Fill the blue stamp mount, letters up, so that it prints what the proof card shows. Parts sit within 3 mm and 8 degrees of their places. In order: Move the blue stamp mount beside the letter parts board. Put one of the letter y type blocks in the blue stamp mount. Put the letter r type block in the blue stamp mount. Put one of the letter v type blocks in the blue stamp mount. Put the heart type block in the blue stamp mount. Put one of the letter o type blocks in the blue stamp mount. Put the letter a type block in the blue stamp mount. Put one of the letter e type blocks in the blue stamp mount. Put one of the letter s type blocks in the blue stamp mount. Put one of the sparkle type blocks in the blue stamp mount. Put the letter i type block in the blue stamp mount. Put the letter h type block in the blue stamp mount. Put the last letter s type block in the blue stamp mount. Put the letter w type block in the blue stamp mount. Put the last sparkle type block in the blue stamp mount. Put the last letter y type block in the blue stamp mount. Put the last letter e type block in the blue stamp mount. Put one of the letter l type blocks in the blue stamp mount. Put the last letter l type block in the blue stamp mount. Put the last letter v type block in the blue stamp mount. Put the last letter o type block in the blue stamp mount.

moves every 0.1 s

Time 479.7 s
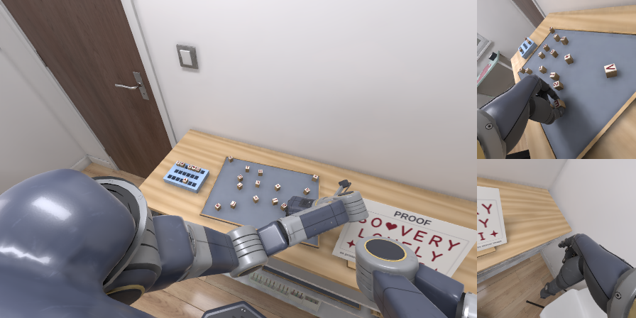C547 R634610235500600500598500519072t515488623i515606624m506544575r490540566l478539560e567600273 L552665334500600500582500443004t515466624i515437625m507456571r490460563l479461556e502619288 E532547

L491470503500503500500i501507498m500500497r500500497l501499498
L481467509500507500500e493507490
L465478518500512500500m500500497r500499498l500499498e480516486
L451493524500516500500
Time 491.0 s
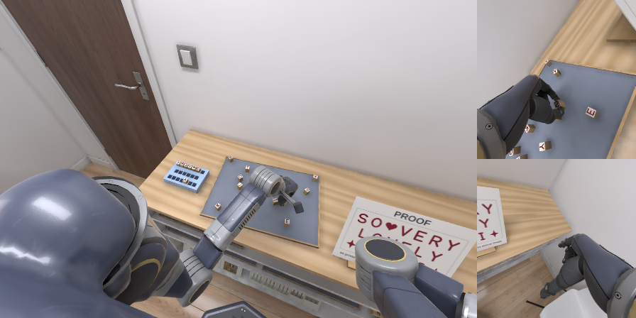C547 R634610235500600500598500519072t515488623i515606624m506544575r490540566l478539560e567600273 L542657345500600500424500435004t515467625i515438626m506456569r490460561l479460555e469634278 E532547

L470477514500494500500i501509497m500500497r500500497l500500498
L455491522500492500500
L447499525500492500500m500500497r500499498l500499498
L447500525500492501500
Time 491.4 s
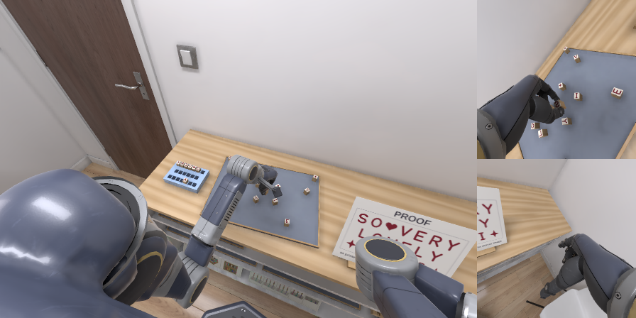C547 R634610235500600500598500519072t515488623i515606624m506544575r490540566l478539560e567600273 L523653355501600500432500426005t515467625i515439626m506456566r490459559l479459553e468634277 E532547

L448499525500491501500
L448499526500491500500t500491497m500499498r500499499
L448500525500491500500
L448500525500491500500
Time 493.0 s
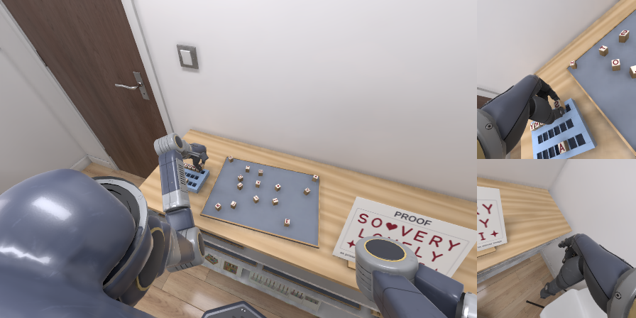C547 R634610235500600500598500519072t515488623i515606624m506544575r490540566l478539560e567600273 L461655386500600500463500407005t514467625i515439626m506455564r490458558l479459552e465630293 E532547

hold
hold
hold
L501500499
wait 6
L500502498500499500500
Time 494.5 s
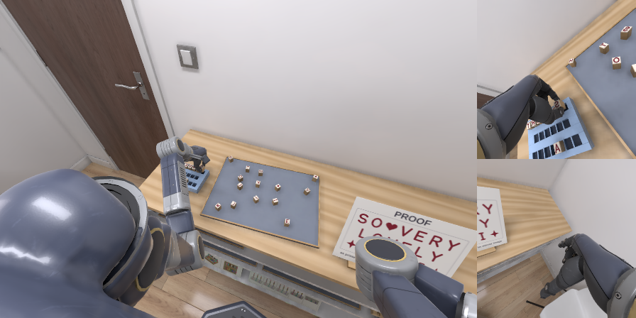C547 R634610235500600500598500519072t515488623i515606624m506544575r490540566l478539560e567600273 L461659385500600500466500406005t514467625i515439626m506455564r490458558l479459552e466631290 E532547

L500507499
L500506499
L500505499
L499503499
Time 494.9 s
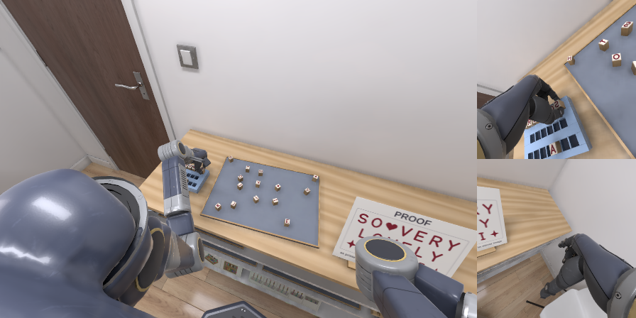C547 R634610235500600500598500519072t515488623i515606624m506544575r490540566l478539560e567600273 L461662385500600500466500406005t514467625i515439626m506455564r490458558l479459552e466631290 E532547

L499503499
hold
hold
hold
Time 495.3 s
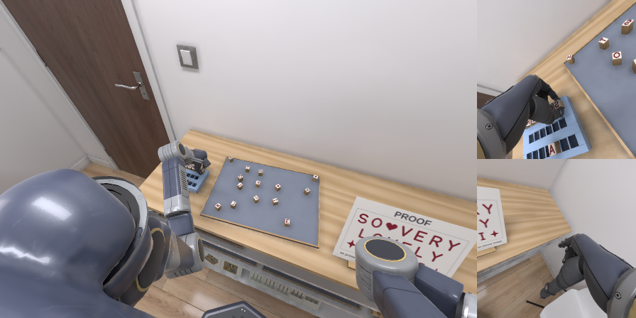C547 R634610235500600500598500519072t515488623i515606624m506544575r490540566l478539560e567600273 L461663385500600500466500406005t514467625i515439626m506455564r490458558l479459552e465631289 E532547

Lt501496499i501504499
Lt500501500i500501500
Lt500502500i500499500
Lt500503500i500497500
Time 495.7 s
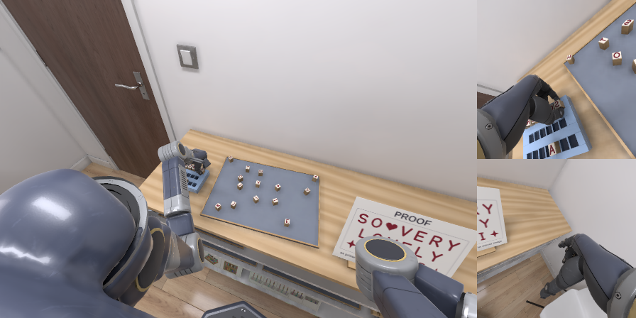C547 R634610235500600500598500519072t515488623i515606624m506544575r490540566l478539560e567600273 L461663385500600500466500406007t514468625i515438626m506455564r490458558l479459552e465631289 E532547

Lt500503500i500496500
Lt500504500i499496500m500500502r500500502l500501502
Li500498500m500502504r500501504l500500503
Lt501501500m500501503l500500503
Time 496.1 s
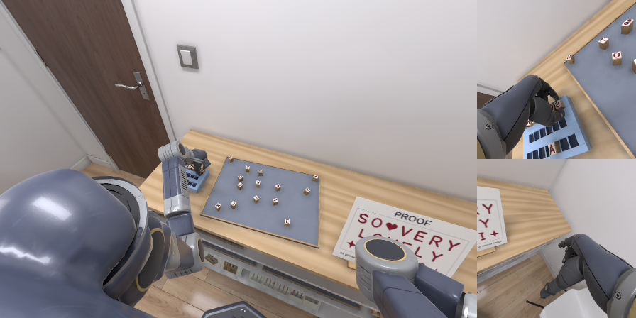C547 R634610235500600500598500519072t515488623i515606624m506544575r490540566l478539560e567600273 L461663385500600500466500406013t514473625i515433626m507456566r490459560l478459554e465631289 E532547

Lm500502505r500500504l500500503
Lm500502504
L500494499m500501504r500500502
L501484499r500500502l500500501
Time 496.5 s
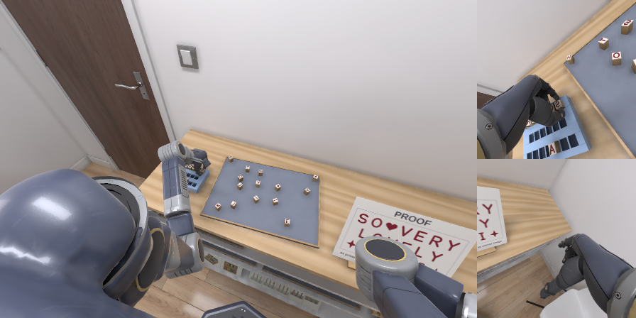C547 R634610235500600500598500519072t515488623i515606624m506544575r490540566l478539560e567600273 L461662385500600500466500406012t515473625i516433626m507458571r490459563l478459557e465631289 E532547

L512479499500501500500m500499502
L532482498500502500500r500501502l500501501
L548489496500502500500m500499502
L558496495500502500500l501501502
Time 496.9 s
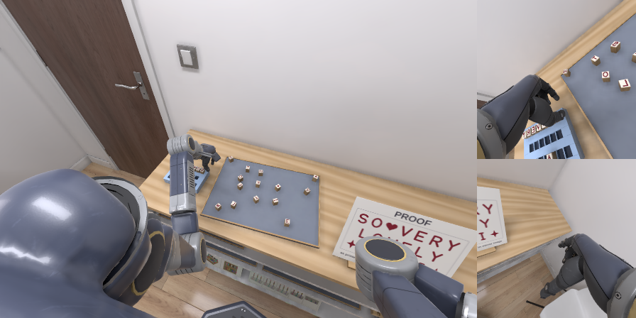C547 R634610235500600500598500519072t515488623i515606624m506544575r490540566l478539560e567600273 L473655385500600500464500407012t515473625i516433626m507457573r490460566l478460558e468631290 E532547

L562500495500503500500
L563500496500503500500
L563500496500503500500
L562501496500503500500
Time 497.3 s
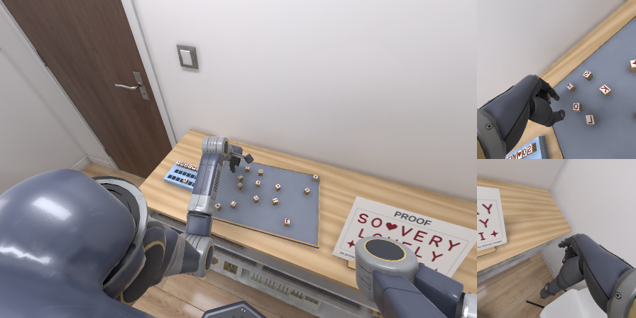C547 R634610235500600500598500519072t515488623i515606624m506544575r490540566l478539560e567600273 L501655383500600500460500408012t515473625i516433626m507457574r490460566l479461560e472631290 E532547

L562501495500503500500
L562500495500503499500
L563500496501503499500
L562500496501503500500
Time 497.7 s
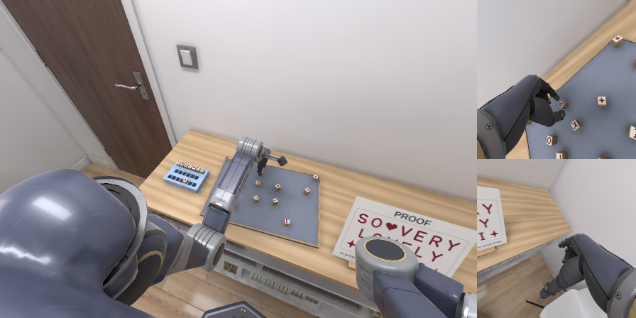C547 R634610235500600500598500519072t515488623i515606624m506544575r490540566l478539560e567600273 L528656381500600500456500410012t515473625i516433626m507457574r490460566l479461560e479628294 E532547

L562500496500503500500
L562500496500503499500
L562500496500503499500
L562500495501503500500
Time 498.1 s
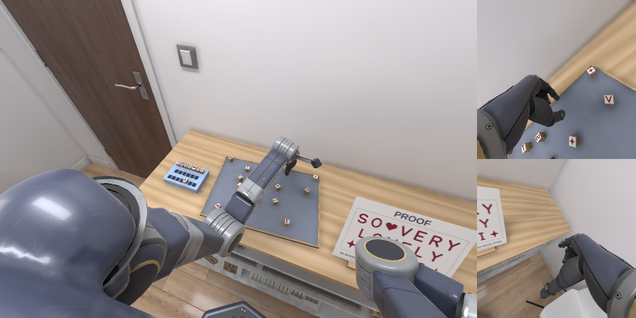C547 R634610235500600500598500519072t515488623i515606624m506544575r490540566l478539560e567600273 L552656380500600499452499412012t515473625i516433626m507457574r490460566l479461560e491620301 E532547

L559500495501503500500
L555500496500503499500
L543503497500502499500
L526509498
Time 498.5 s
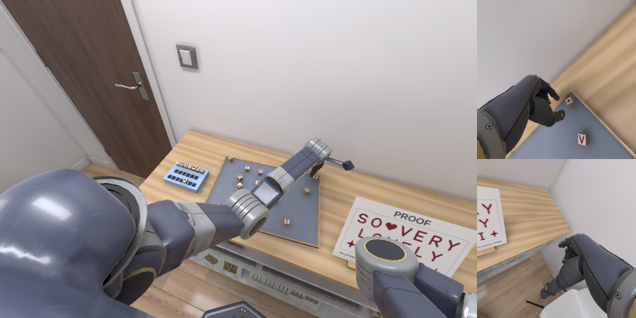C547 R634610234500600500598500519072t515488623i515606624m506544575r490540566l478539560e566600273 L579657378499600499448499414012t515473625i516433626m507457574r490460566l479461560e504607306 E532547

L511510499501501499500
L502505499
hold
hold
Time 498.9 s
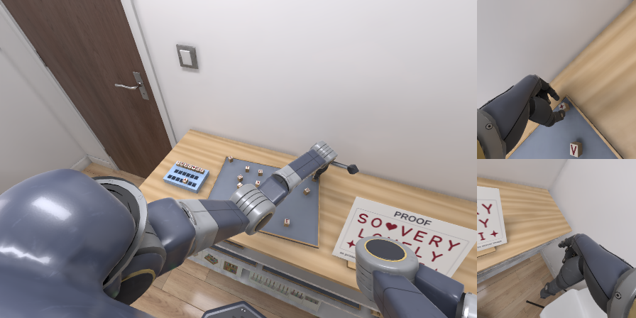C547 R634610234500600500598500519072t515488623i515606624m506544575r490540566l478539560e567600273 L583660378500600500448500415012t515473625i516433626m507457574r490460566l479461560e507605307 E532547

hold
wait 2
L498499501
hold
L498499500
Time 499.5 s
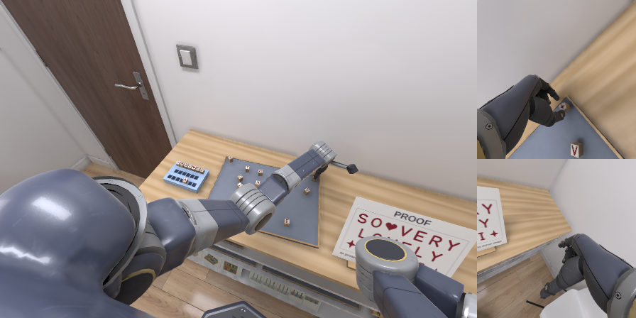C547 R634610234500600500598500519072t515488623i515606624m506544575r490540566l478539560e567600273 L583660379500600500448500415012t515473625i516433626m507457574r490460566l479461560e507605307 E532547

hold
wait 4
L498505499t500501500
L498511498
L498514498500499500500
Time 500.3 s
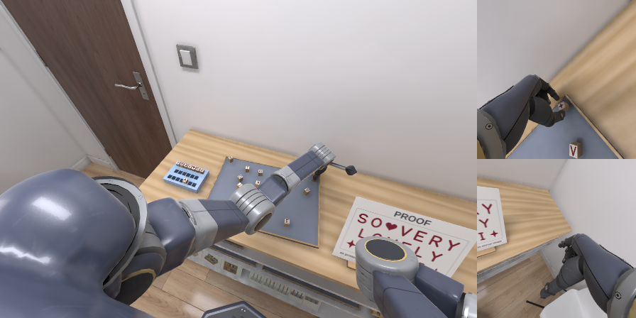C547 R634610234500600500598500519072t515488623i515606624m506544575r490540566l478539560e567600273 L582663378500600500448500415013t515473625i516433626m507457574r490460566l479461560e506605307 E532547

L499513499
L499507499500500500500
L499501499
hold
hold
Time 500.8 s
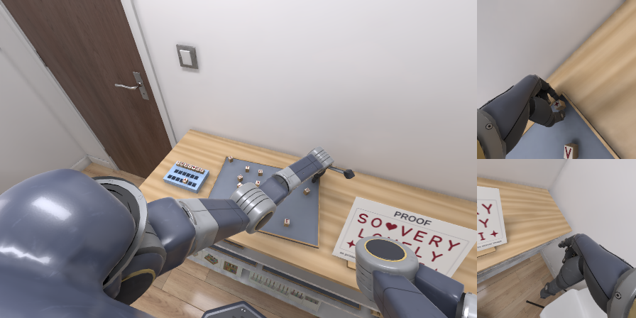C547 R634610234500600500598500519072t515488623i515606624m506544575r490540566l478539560e567600273 L582666378500600500448500414013t515473625i516433626m507457574r490460566l479461560e507604307 E532547

Lt500494500i500507500
hold
Lt500494500i500507500
Lt500494500i501507500
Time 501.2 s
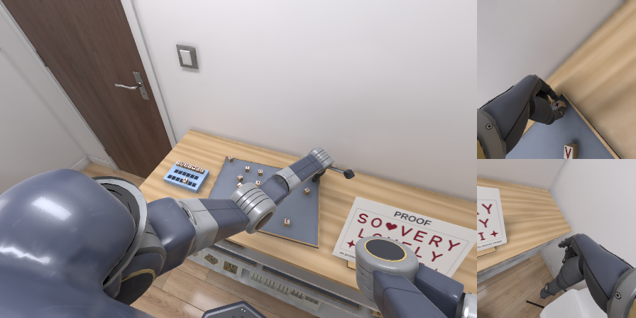C547 R634610234500600500598500519072t515488623i515606624m506544575r490540566l478539560e567600273 L582666378500600500448500414005t515468625i515439626m507457574r490460566l479461560e507604307 E532547

Lt500498499i500504499
Lt501494498i501508497m500500499r500500498l500500499
Lt501492497i501509496m500500497r500500497l500500497
Lt501490497
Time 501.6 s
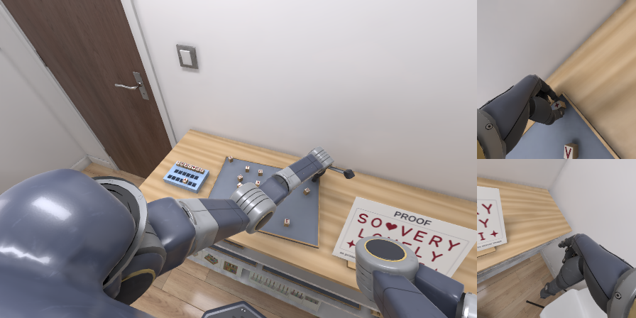C547 R634610234500600500598500519072t515488623i515606624m506544575r490540566l478539560e567600273 L582667378500600500448500414004t515468624i516441625m507457572r491460564l479461558e507604307 E532547

L499493499i501508498m500500497r500500497l501500497
L499483499t501491498m500500497r500500497
L493473499500498500500m500500497l500500498
L483467500500495500500i502509497m500500497r499500497l500500498
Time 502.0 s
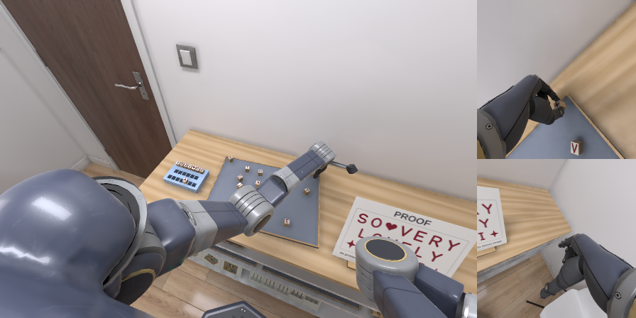C547 R634610234500600500598500519072t515488623i515606624m506544575r490540566l478539560e566600273 L582660378500600500449500414003t515467624i516441626m507456569r491460561l479460555e506606307 E532547

L467472500500490500500
L450485500500485500500m500500497r500499498l500499498
L439497499499481500500e476528483
L436500500499480500500
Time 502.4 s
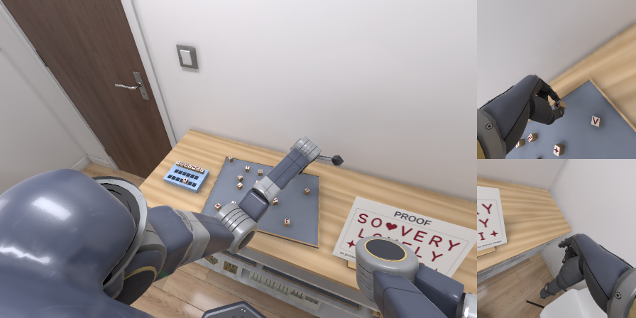C547 R634610234500600500598500519072t515488623i515606624m506544575r490540566l478539560e567600273 L559653378501600500472500404004t515467625i516441626m507456565r490459558l479460553e497617301 E532547

L436500500500480501500m500499499r499499499l500499499
L436500500500480501500
L436500500500479501500
L436500500500479501500
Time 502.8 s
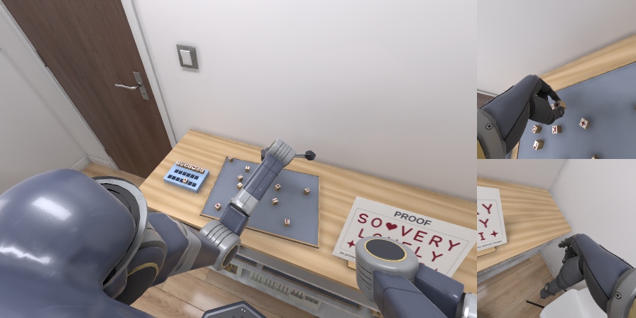C547 R634610235500600500598500519072t515488623i515606624m506544575r490540566l478539560e567600273 L532652378500600500502500400004t515467625i516441626m507455565r490459558l478459552e487625294 E532547

L435500500500480501500
L436500500499480501500
L437500500499480500500
L437500500500480500500
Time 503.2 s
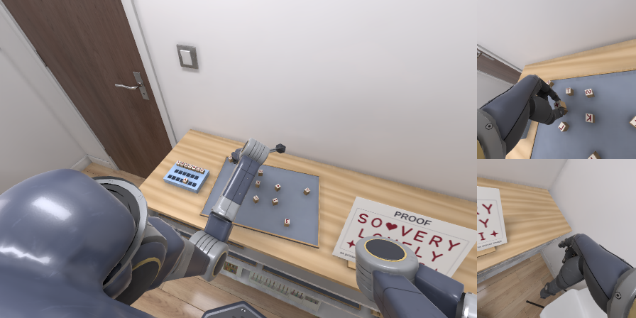C547 R634610235500600500598500519072t515488623i515606624m506544575r490540566l478539560e567600273 L505652379501600500531500405004t515467625i516441626m507455565r490459558l478459552e479629289 E532547

L437500500500480501500
L437500500500480501500
L438499500500480500500
L437499499500480500500
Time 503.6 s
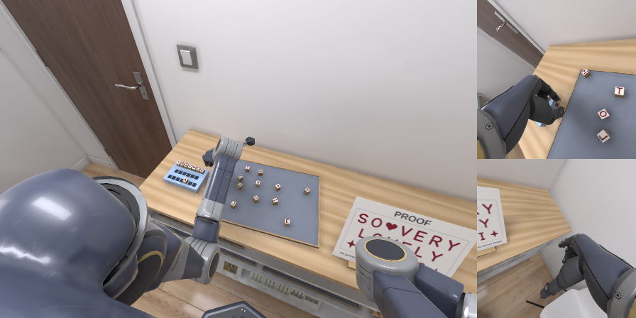C547 R634610235500600500598500519072t515488623i515606624m506544575r490540566l478539560e567600273 L481652379501600500555500417004t515467625i516441626m507455565r490459558l478459552e475631287 E532547

L438499499500480501500
L438499499500480501500
L438499500500480500500
L437499500500480501500
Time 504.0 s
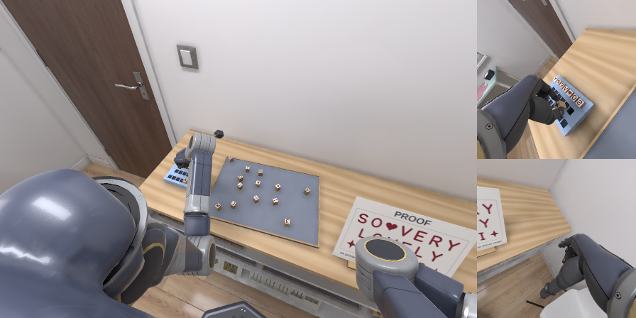C547 R634610235500600500598500519072t515488623i515606624m506544575r490540566l478539560e567600273 L453652379501600500578499437004t515467625i516441626m507455565r490459558l478459552e473631289 E532547

L440500499500481501500
L444499499500482500500
L455502499500485500500
L471506499500491501500
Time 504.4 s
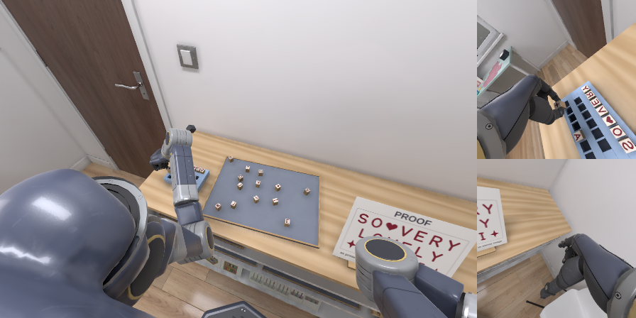C547 R634610235500600500598500519072t515488623i515606624m506544575r490540566l478539560e567600273 L428653379501600499592499461004t515467625i516441626m507455565r490459558l478459552e471628296 E532547

L485507499500495501500t502491498i500508498r500499500
hold
hold
hold
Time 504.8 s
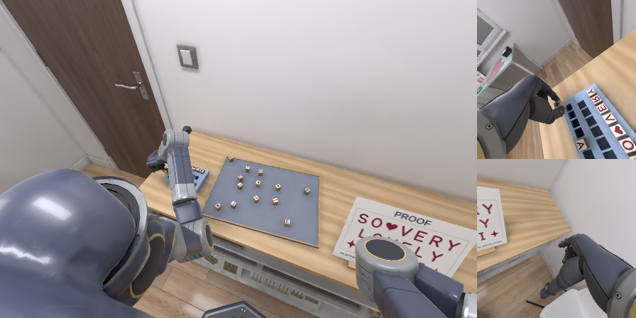C547 R634610235500600500598500519072t515488623i515606624m506544575r490540566l478539560e567600273 L426655379500600499593500464004t516467625i515440626m507455565r490458558l478459552e470628297 E532547

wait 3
L501500499
hold
hold
Li502510497
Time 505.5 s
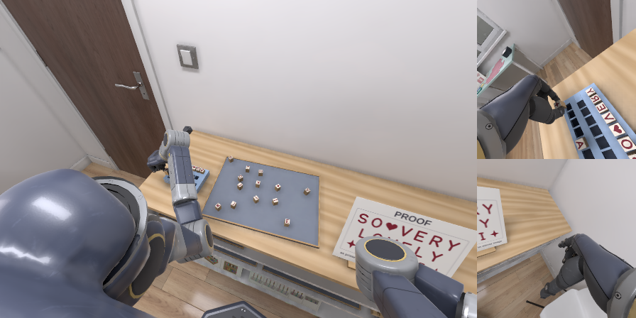C547 R634610235500600500598500519072t515488623i515606624m506544575r490540566l478539560e567600273 L426655379500600499593500464004t516467625i515440626m507455565r490458558l478459552e470628297 E532547

hold
hold
hold
hold
hold
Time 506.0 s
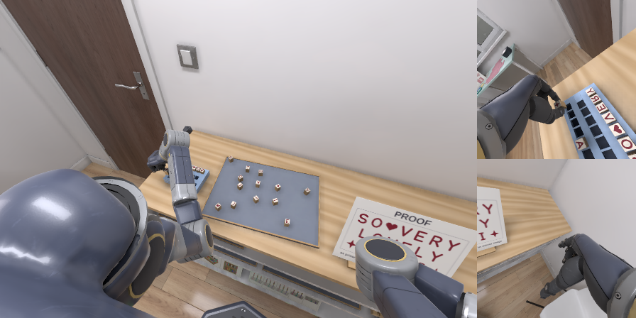C547 R634610235500600500598500519072t515488623i515606624m506544575r490540566l478539560e567600273 L426655379500600499593500464004t516467625i516441626m507455565r490458558l478459552e471628297 E532547

L500503500501501500500
L500507501501502500500
L500509501
L500509500500501500500
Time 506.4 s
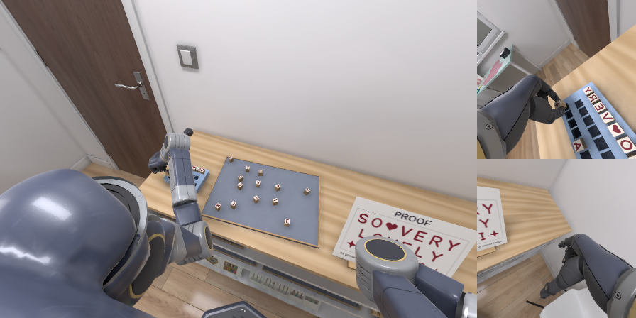C547 R634610235500600500598500519072t515488623i515606624m506544575r490540566l478539560e567600273 L426658380500600500593500462004t516467625i516441626m507455565r490458558l478459552e470629296 E532547

L500508500
L500507499
L499506499
L500505499
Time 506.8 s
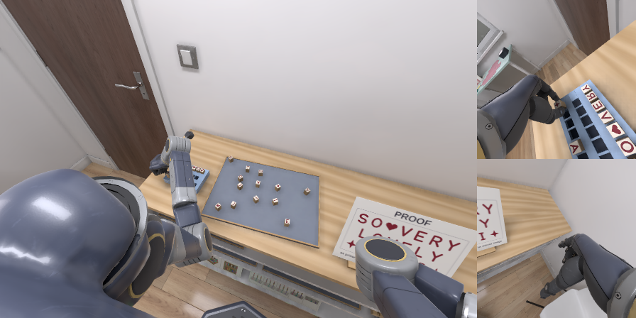C547 R634610235500600500598500519072t515488623i515606624m506544575r490540566l478539560e567600273 L426661380500600500592500462004t516467625i516441626m507455565r490458558l478459552e470629295 E532547

L500504499
L500503499
Lt500492498
hold
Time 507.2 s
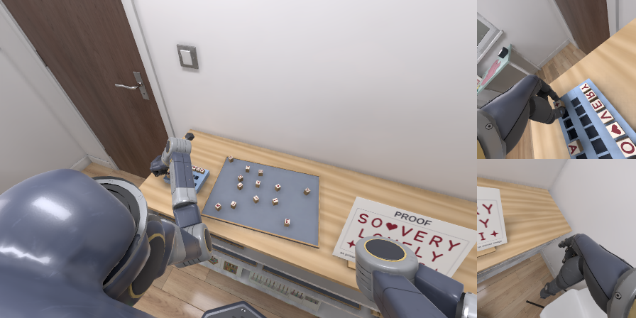C547 R634610235500600500598500519072t515488623i515606624m506544575r490540566l478539560e567600273 L426663380500600500592500462004t516467625i516441626m507455565r490458558l478459552e470629295 E532547

hold
Lt500496499i500505499
Lt501500500i500499500
Lt500501500i500499500
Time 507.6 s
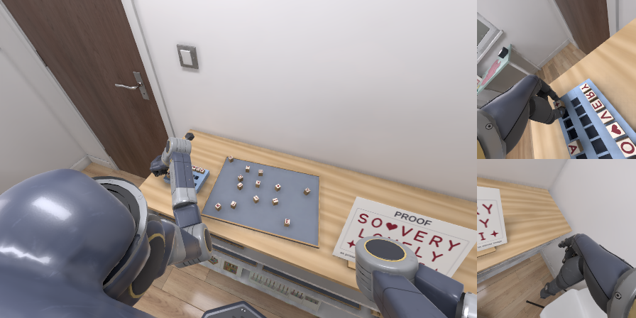C547 R634610235500600500598500519072t515488623i515606624m506544575r490540566l478539560e567600273 L426663380500600500592500462005t516468625i516439627m507455565r490458558l478459552e470629295 E532547

Lt500503500i500498500
Lt500504500i500497500
Lt500506499i499493499m500500502r500500502l500500502
Lt500503499i499495499m500499504r500500503l500501504
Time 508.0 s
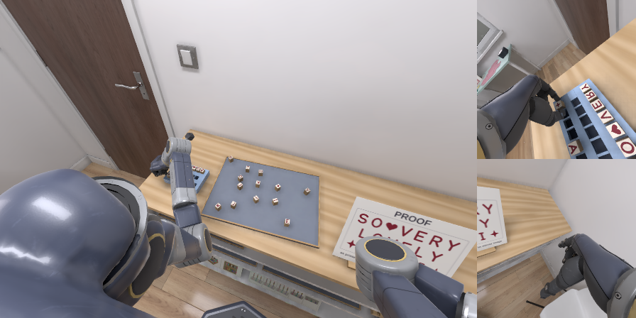C547 R634610235500600500598500519072t515488623i515606624m506544575r490540566l478539560e567600273 L426663380500600500592500462011t516472625i516436626m507455565r490458558l478459553e470629295 E532547

Lm500501507r500500504
Lr500500503l501502503
Li500501500m499500502l501501503
L500494499m499500502r500500502l501501503
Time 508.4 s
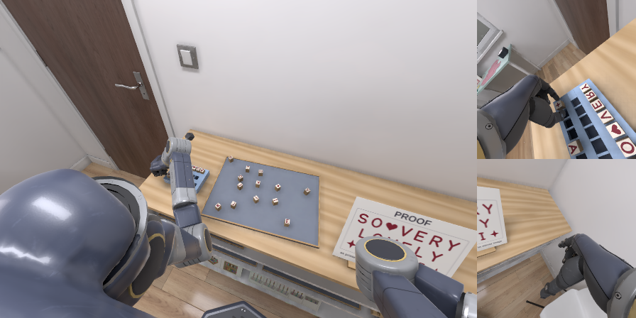C547 R634610235500600500598500519072t515488623i515606624m506544575r490540566l478539560e567600273 L426663380500600500592500462013t516473624i515433626m507456571r490458562l479461557e470629295 E532547

L500485499r500500502
L509480497500505500500m500500502
L523482493500515500500m500500502r500501501l500500501
L535488489500523500500r500501501
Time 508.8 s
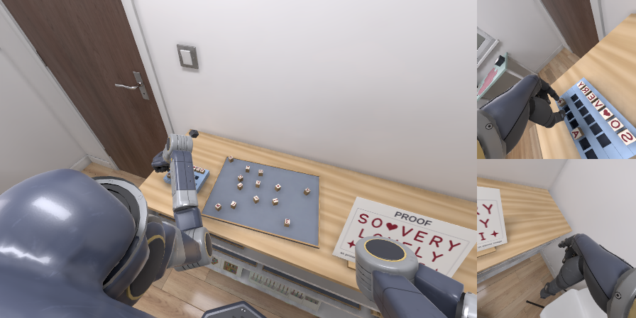C547 R634610235500600500598500519072t515488623i515606624m506544575r490540566l478539560e567600273 L433655378500600500586500449013t516473624i515433626m506456574r490459565l479461559e470630292 E532547

L542495487500528500500
L546500486500530500500r500501501
L546501486500530500500
L546501487500530500500
